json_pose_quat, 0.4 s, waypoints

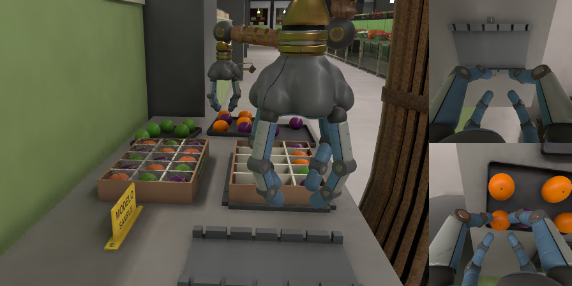R 414 -518 888, -1 0 -100, 91 42 -1, 50, tips 0 -35 179, 35 0 179, 0 35 179, -35 0 179. L 640 503 980, 0 0 -100, -92 -40 0, 55, tips 0 37 179, 37 0 179, 0 -37 178, -37 0 179. Camera 891 965 1195, -27 -92 -28, -96 28 0
{"right": {"position": [0.414, -0.518, 0.888], "rotation": [0.004, -0.537, -0.844, 0.001], "gripper": 0.050, "thumb": [0.000, -0.035, 0.179], "index": [0.035, 0.000, 0.179], "middle": [0.000, 0.035, 0.179], "ring": [-0.035, 0.000, 0.179]}, "left": {"position": [0.640, 0.503, 0.980], "rotation": [0.001, 0.836, -0.548, -0.002], "gripper": 0.055, "thumb": [0.000, 0.037, 0.179], "index": [0.037, 0.000, 0.179], "middle": [0.000, -0.037, 0.178], "ring": [-0.037, 0.000, 0.179]}}

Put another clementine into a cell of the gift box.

{"right": {"position": [0.414, -0.518, 0.870], "rotation": [0.000, -0.531, -0.847, 0.000], "gripper": 0.039, "thumb": [0.000, -0.029, 0.179], "index": [0.029, 0.000, 0.179], "middle": [0.000, 0.030, 0.179], "ring": [-0.028, 0.000, 0.179]}, "left": {"position": [0.639, 0.504, 0.980], "rotation": [-0.003, 0.834, -0.551, -0.004], "thumb": [0.000, 0.038, 0.179], "index": [0.036, 0.000, 0.179]}}
